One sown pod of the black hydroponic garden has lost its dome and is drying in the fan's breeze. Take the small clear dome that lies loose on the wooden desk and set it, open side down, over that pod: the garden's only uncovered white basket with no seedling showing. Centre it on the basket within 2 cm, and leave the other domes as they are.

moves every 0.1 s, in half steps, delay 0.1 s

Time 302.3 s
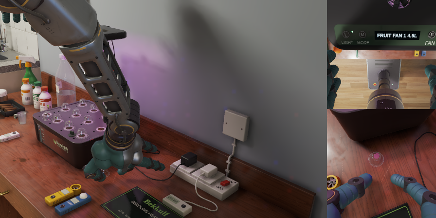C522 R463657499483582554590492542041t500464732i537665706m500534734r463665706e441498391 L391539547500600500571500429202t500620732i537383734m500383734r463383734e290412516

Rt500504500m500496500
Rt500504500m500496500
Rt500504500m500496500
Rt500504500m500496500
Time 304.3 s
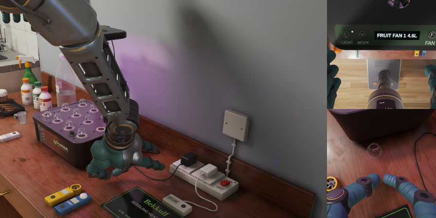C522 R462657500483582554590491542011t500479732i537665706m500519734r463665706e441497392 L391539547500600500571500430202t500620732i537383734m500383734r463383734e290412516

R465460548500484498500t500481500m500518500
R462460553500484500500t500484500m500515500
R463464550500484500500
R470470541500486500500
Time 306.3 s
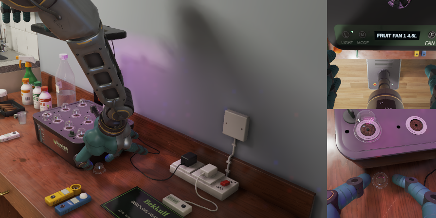C522 R450657517474583550582491557047t500461732i537665706m500536734r463665706e440499407 L391539547500600500571500429202t500620732i537383734m500383734r463383734e290412516

R498498500t500504500m500496500
Rt500504500m500496500
Rt500504500m500496500
Rt500504500m500496500
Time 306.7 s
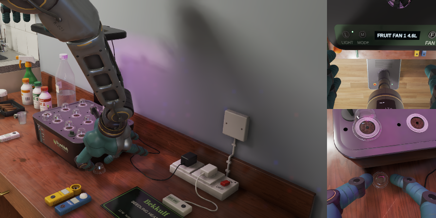C522 R450657517474583550582491557037t500466731i537665706m500532734r463665706e440500408 L391539547500600500571500429202t500620732i537383734m500383734r463383734e290412516

Rt500504500m500496500
Rt500504500m500496500
Rt500504500m500496500
Rt500504500m500496500
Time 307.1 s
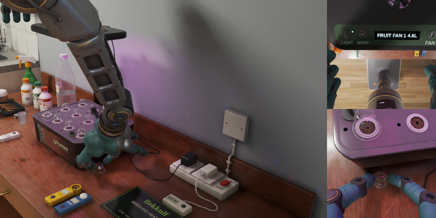C522 R450657517475583550582491557028t500470731i537665706m500527734r463665706e440499408 L391539547500600500571500429202t500620732i537383734m500383734r463383734e290412516

Rt500504500m500496500
Rt500504500m500496500
R499488496t500501500i500497502m500497499r500497502
R500476492500500502500i500492507r500492507
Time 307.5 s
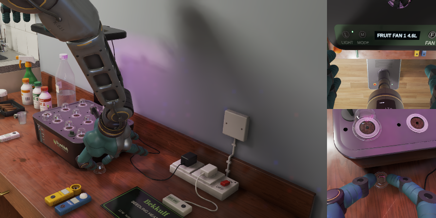C522 R450657517475583550582491557022t500474732i537665706m500524735r463665706e440499408 L391539547500600500571500429202t500620732i537383734m500383734r463383734e290412516

R504458489t500503499i500490508m500495498r500490508
R505446487i500491508m500497499r500491508
R505428487500502500500i500490507r500490507e492452483
R503414487498504500500t500503501i500509492m500499502r500509492e488438482
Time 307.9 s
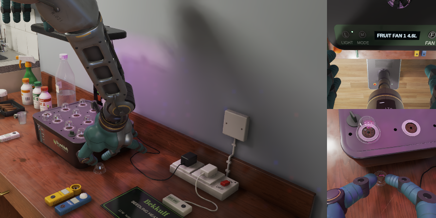C522 R451650515474582551582491556016t500476731i537655714m500520733r463655714e440494405 L391539547500600500571500429202t500620732i537383734m500383734r463383734e290412516

R502406498498514500500t500503501m500498502r500512490
R496408509500522502500t500504501m500497501
R490424519500528502500t500505500m500495500
R489440525500532502500t500505500m500494500
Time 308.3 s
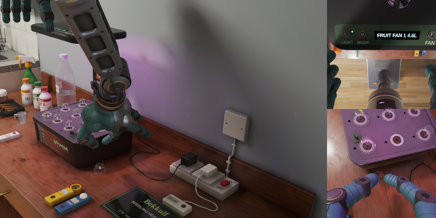C522 R452633514480583553587491548011t500479732i537663708m500518735r463663707e436477400 L391539547500600500571500429202t500620732i537383734m500383734r463383734e290412516

R486454530500532500500t500505500m500495500
R486464530500532500500t500505500m500494500
R486470530500532500500t500505500
R484474532500532500500t500503499i500498502m500496498r500498502
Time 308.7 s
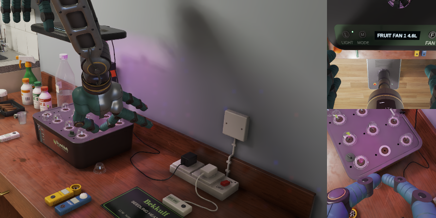C522 R450623520493583556597491525000t500484732i537664707m500512735r463664706e431464403 L391539547500600500571500429202t500620732i537383734m500383734r463383734e290413516

R484478532500530500500t500504499i500494505m500494498r500492507
R484484530500526500500i500492507r500491508
R487488525500522500500i500491507m500494498r500492507
R488490523500516500500i500492506r500494504
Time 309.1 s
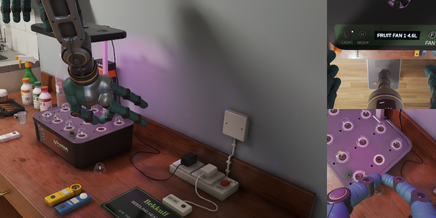C522 R448619526506583556600492502000t500486732i537659711m500510735r463658712e426457411 L391539547500600500571500429202t500620732i537383734m500383734r463383734e290412516

R491494518500512498500i500492506r500499501
R491496514500508498500m500495498r500500499
R491498508t500503498r500498502
Rt500502498m500496498r500499500
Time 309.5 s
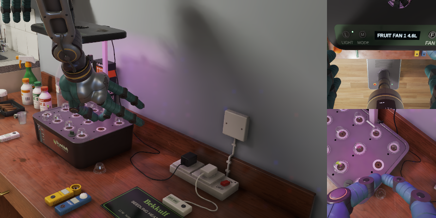C522 R447618530512582555599491491000t500486732i537649718m500510735r463655714e424455417 L391539547500600500571500429202t500620732i537383734m500383734r463383734e290412516

Rr500504496
Ri500499501r500505496
R500496498r500507495
R503496487500498500500t500494500i500503498m500506500
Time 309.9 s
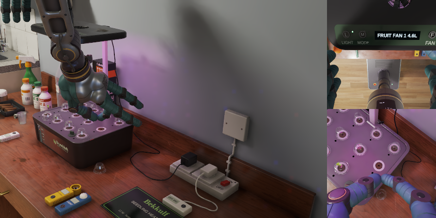C522 R446618531512583555599491491000t500485732i537648719m500510735r463648720e423455418 L391539547500600500571500430202t500620732i537383734m500383734r463383734e290412516

R506496472500494500500t500479501i500511492m500522501r500506495
R510500461500486500500t500472500i500516488m500523499r500508493
R510506459500478500500t500475500m500527500r500509492
R511512463500472502500t500484500
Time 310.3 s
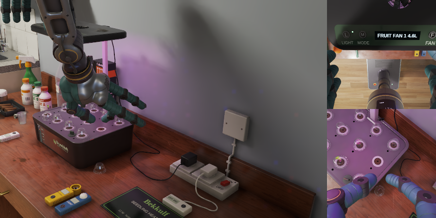C522 R448619526510583555600491496029t500469732i537658712m500527735r463657713e425455413 L391539547500600500571500429202t500620732i537383734m500383734r463383734e290412516

R510516469500468502500t500492500
R509518476500464502500i500501499
R506520480500464500500t500499500
R503522485500466500500
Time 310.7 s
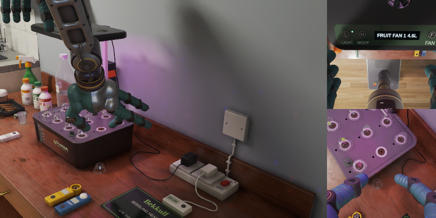C522 R450622519496583556598491520061t500454732i537664707m500543735r463664707e430463403 L391539547500600500571500430202t500620732i537383734m500383734r463383734e290412516

R502524489502466500500
R502532491502466500500
R503538493500468500500
R500548500500476500500m500499500
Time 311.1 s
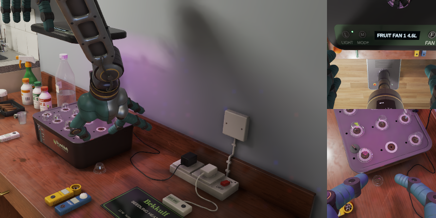C522 R451628516481583553589491545062t500454732i537664707m500544735r463664707e435474401 L391539547500600500571500429202t500620732i537383734m500383734r463383734e290412516

R498556502500484500500
R493556504500492500500
R493546504
R493530504 L496496499
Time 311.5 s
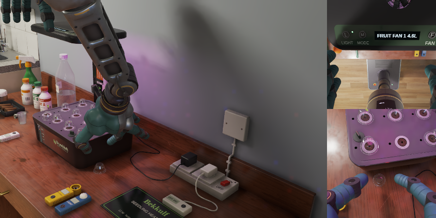C522 R451640517472582550581493558061t500454732i537664707m500543735r463664707e438487404 L391539547500600500571500429202t500620732i537383734m500383734r463383734e290412516

R495518503
R496506503
hold
hold
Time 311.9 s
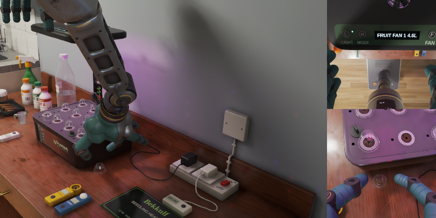C522 R450646517473582550582492557061t500454732i537664707m500543735r463664707e439491405 L391539547500600500571500429202t500620732i537383734m500383734r463383734e290412516

hold
R498508498t500506500m500494500
R500522498
R500534500502500498500t500506500m500495500
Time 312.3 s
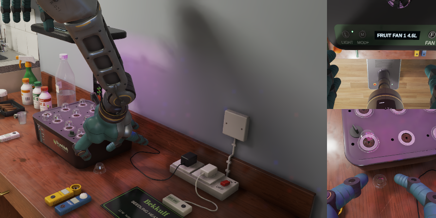C522 R450646517474583550582492557059t500455732i537664707m500542735r463664707e439491405 L391539547500600500571500430202t500620732i537383734m500383734r463383734e290412516

R498536500t500506500m500495500
R498532500t500506500m500495500
R498526498500502498500t500506500m500495500
R498516500t500505500m500495500
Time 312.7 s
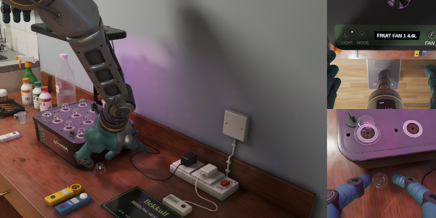C522 R450655517474582550582491557044t500462732i537664707m500535735r463664707e440498406 L391539547500600500571500429202t500620732i537383734m500383734r463383734e290412516

R496510501t500505500m500495500
R496504501t500505500m500495500
Rt500505500m500495500
Rt500505500m500495500
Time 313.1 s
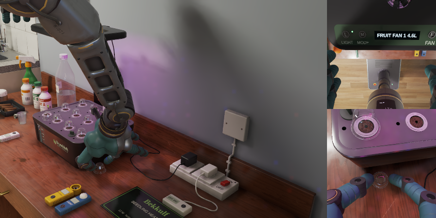C522 R450658517474583550582491557032t500468732i537664707m500529735r463664707e440501406 L391539547500600500571500429202t500620732i537383734m500383734r463383734e290412516

Rt500505500m500495500
Rt500505500m500495500
Rt500501499m500497499
Rt500502499i500493505m500495498r500494505
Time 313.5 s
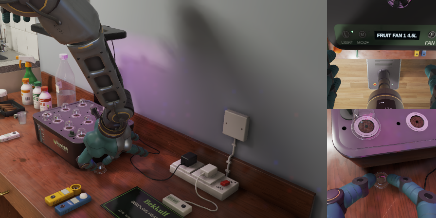C522 R450658517475583550582491557023t500473732i537664707m500525735r463664707e440501407 L391539547500600500571500429202t500620732i537383734m500383734r463383734e290412516

Ri500491508r500491508
Rt500505499i500490508m500494498r500490508
Ri500490507m500495499r500492507
Ri500494504
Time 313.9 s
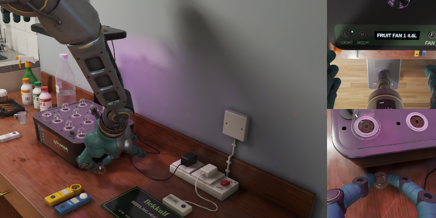C522 R450658517475583550582491557022t500473732i537656714m500524735r463656714e440501407 L391539547500600500571500429202t500620732i537383734m500383734r463383734e290412516

Ri500494504r500497502
R498494498t500503499m500494498r500501499
R499486496
R503474493
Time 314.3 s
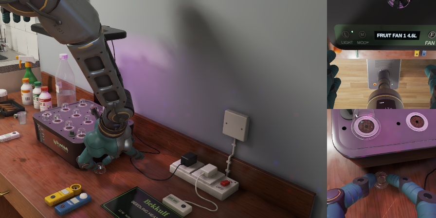C522 R450658517475583550582491557022t500474732i537647720m500524735r463648720e440501407 L391539547500600500571500429202t500620732i537383734m500383734r463383734e290412516

R504460489500500502500
R503446487
R505428487500502500500
R504414489500506500500
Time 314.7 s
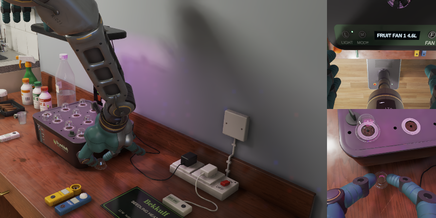C522 R451651515475582551582491556022t500474732i537646720m500524735r463650719e440495404 L391539547500600500571500429202t500620732i537383734m500383734r463383734e290412516

R500406498498514500500
R495410507498522502500
R490424519500528502500
R486440523500532502500
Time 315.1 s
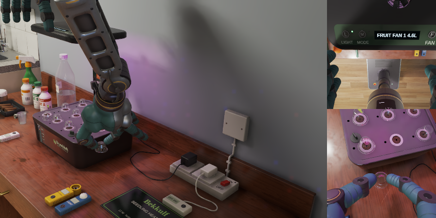C522 R452633514481583553588491547022t500474732i537646720m500524735r463650719e436477400 L391539546500600500571500429202t500620732i537383734m500383734r463383734e290412516

R483454526500532502500
R484462530500532500500
R484470530500532500500
R480474533500532500500
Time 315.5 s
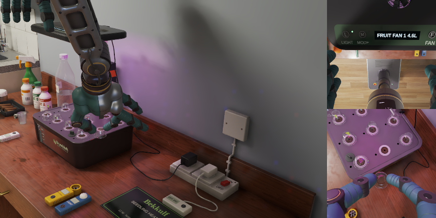C522 R450623520494583556597491524022t500474732i537646720m500524735r463650719e431464403 L391539547500600500571500429202t500620732i537383734m500383734r463383734e290413516

R482480530500528500500
R483484528500526500500
R487488525500522500500
R486490523500516500500
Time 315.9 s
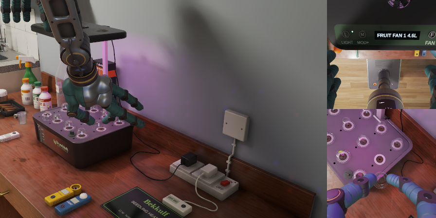C522 R448619526506582556600491501022t500474732i537646720m500524735r463650719e426457411 L391539547500600500571500429202t500620732i537383734m500383734r463383734e290412516

R488494519500512500500
R491496514500508498500
hold
R495496503
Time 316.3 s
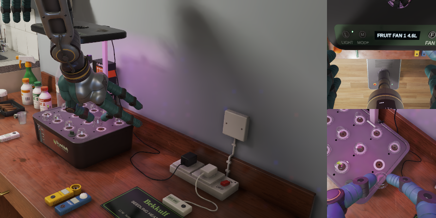C522 R446618530512582555599491491022t500474732i537646720m500524735r463650719e424455417 L391539547500600500571500430202t500620732i537383734m500383734r463383734e290412516

hold
hold
R499498513
R501500524
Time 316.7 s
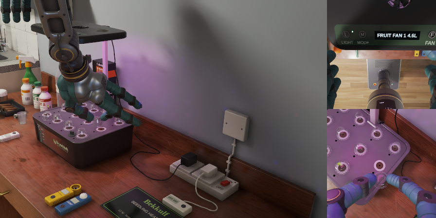C522 R446618530513582555599491491022t500474732i537646720m500524735r463650719e423455418 L391539547500600500571500430202t500620732i537383734m500383734r463383734e290412516

R501504536
R501506543500500500500 L496498501
R498514541
R499520535
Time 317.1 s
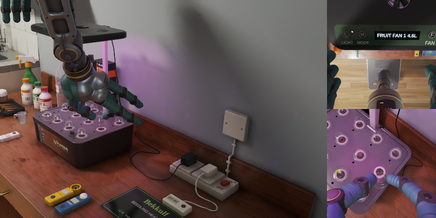C522 R446620537512583555599492491022t500474732i537646720m500524735r463650719e423457424 L391539547500600500571500429202t500620732i537383734m500383734r463383734e290412516

R501524522500502500500
R497526513 L498496498
R497522505
R498518500
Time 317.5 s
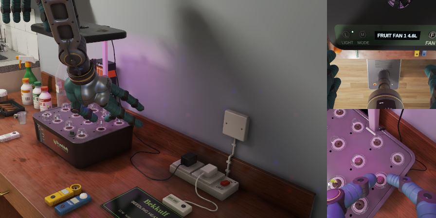C522 R447626543511583555599493491022t500474732i537646720m500524735r463650719e424462431 L391539547500600500571500429202t500620732i537383734m500383734r463383734e290412516

R500510500
R496506499
hold
hold
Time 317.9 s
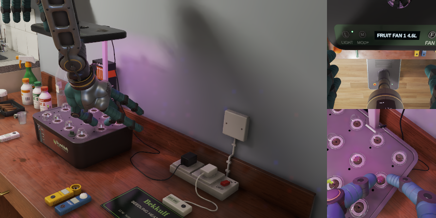C522 R446629543512583555599492491022t500474732i537646720m500524735r463650719e425465431 L391539547500600500571500430202t500620732i537383734m500383734r463383734e290412516

hold
hold
hold
R500498498
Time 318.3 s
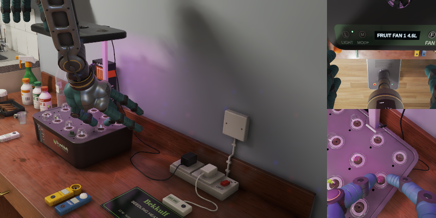C522 R446629543512583555599492491021t500474732i537646720m500524735r463650719e425465431 L391539547500600500571500429202t500620732i537383734m500383734r463383734e290412516

hold
hold
hold
Rt500502499m500497499r500502499
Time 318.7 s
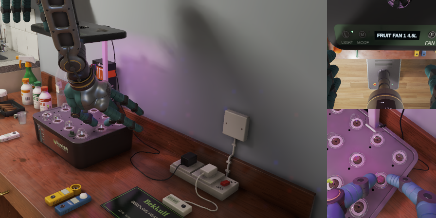C522 R447629543512583555599492491021t500474732i537646720m500524735r463650719e426466431 L391539547500600500571500429202t500620732i537383734m500383734r463383734e290412516

Rt500499500m500499500r500501500
Rm500501500
Rt500498500m500502500
Rt500498500m500503500
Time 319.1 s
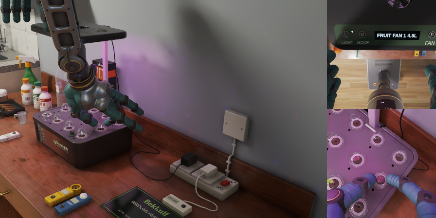C522 R447629543512583555599492491023t500473732i537646720m500524735r463651718e426466431 L391539547500600500571500429202t500620732i537383734m500383734r463383734e290412516

Rt500497500m500503500
Rt500492500i500507495m500508500r500506496
Rt500489500i500512491m500511500r500509492
Ri500514490r500510491
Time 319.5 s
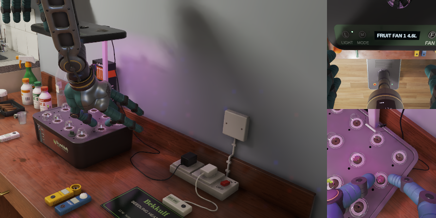C522 R447630543512583555599492491031t500469732i537647720m500529735r463651718e426466431 L391539547500600500571500429202t500620732i537383734m500383734r463383734e290412516

Ri500511492r500509492
Ri500506495r500506495
hold
Ri500503497
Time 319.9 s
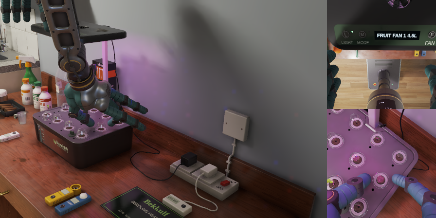C522 R447629543512583555599492491049t500460732i537662709m500537735r463662708e426466431 L391539547500600500571500429202t500620732i537383734m500383734r463383734e290412516

Rr500501499
R498494498
R498490498
R497480495
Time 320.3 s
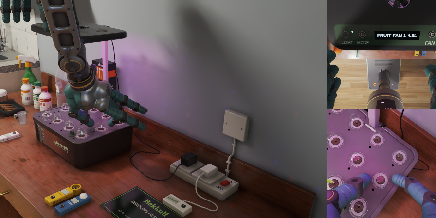C522 R447629543512583555599492491049t500460732i537661710m500538735r463664707e425465430 L391539547500600500571500429202t500620732i537383734m500383734r463383734e290412516

R496468489
R495458475
R493454455
R493458436
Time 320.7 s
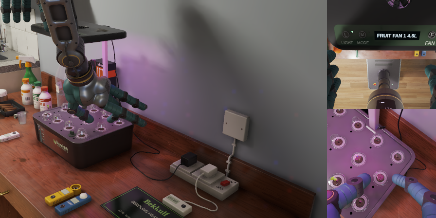C522 R446624540512583555599492490049t500460732i537661710m500538735r463664706e424460428 L391539547500600500571500429202t500620732i537383734m500383734r463383734e290412516

R492464420
R488470415
R489478417
R489486427
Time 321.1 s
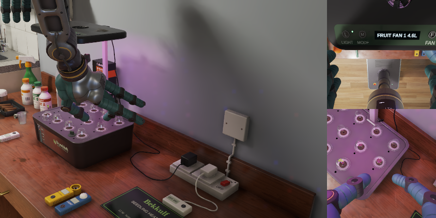C522 R445616525513583555599491490049t500460732i537661710m500538735r463664706e423452413 L391539547500600500571500430202t500620732i537383734m500383734r463383734e290412516

R491492438
R492494451
R494494462
R495496476
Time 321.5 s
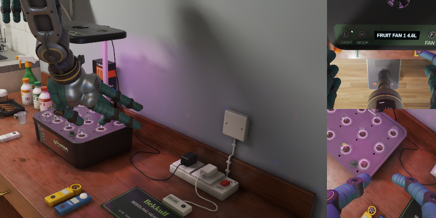C522 R444614511513582555599491490049t500460732i537661710m500538735r463664706e423450400 L391539546500600500571500429202t500620732i537383734m500383734r463383734e290413516

R496498491
R496498499
hold
hold
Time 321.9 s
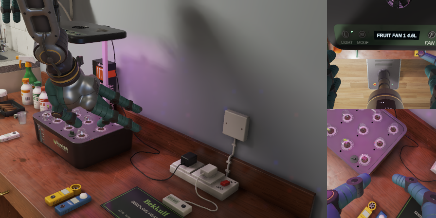C522 R444614508512582555599492491049t500460732i537661710m500538735r463664706e423450397 L391539546500600500571500429202t500620732i537383734m500383734r463383734e290413516

hold
hold
R496496501
hold
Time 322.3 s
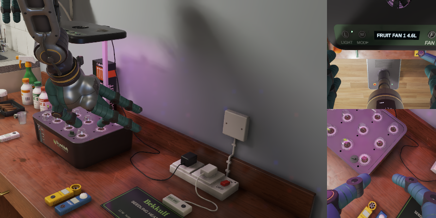C522 R444614508512583555599492491049t500460732i537661710m500538735r463664706e423450397 L391539546500600500571500429202t500620732i537383734m500383734r463383734e290412516

hold
hold
hold
hold
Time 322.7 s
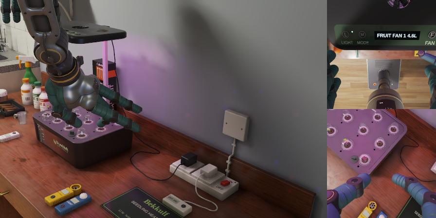C522 R443614508512583555599492491049t500460732i537661710m500538735r463664706e423450397 L391539547500600500571500430202t500620732i537383734m500383734r463383734e290412516

hold
hold
hold
hold
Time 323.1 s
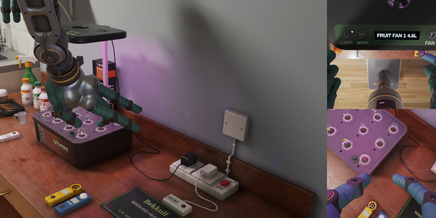C522 R443614508512583555599492491049t500460732i537661710m500538735r463664706e423450397 L391539547500600500571500430202t500620732i537383734m500383734r463383734e290412516

hold
hold
hold
hold
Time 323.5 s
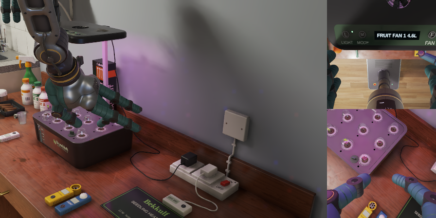C522 R443614508512583555599492491049t500460732i537661710m500538735r463664706e423450397 L391539547500600500571500430202t500620732i537383734m500383734r463383734e290412516

hold
hold
hold
hold
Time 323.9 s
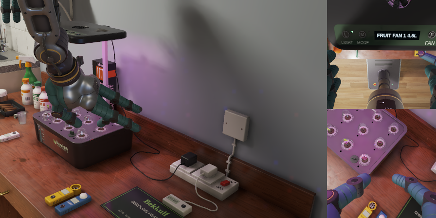C522 R443614508512583555599492491049t500460732i537661710m500538735r463664706e423450397 L391539547500600500571500430202t500620732i537383734m500383734r463383734e290412516

done
